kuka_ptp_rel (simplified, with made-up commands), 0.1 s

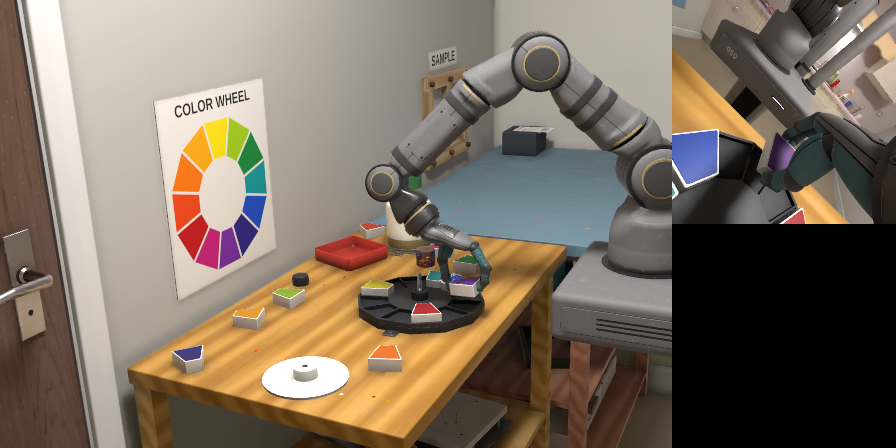R joints -23 38 0 96 16 89 -164, 326 155 57, -15 0 -99, -99 0 15, 43, tips 13 12 104, 17 66 105, 3 67 105. Torso joints 532. Base. Camera -123 1344 552, 48 -83 -29, -87 -49 -6

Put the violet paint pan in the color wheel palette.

PTP_REL {A1 -0.24, A2 0.65, A3 -0.08, A4 -0.43, A5 -0.23, A6 -0.07, A7 0.43}
GRIP(28.2)
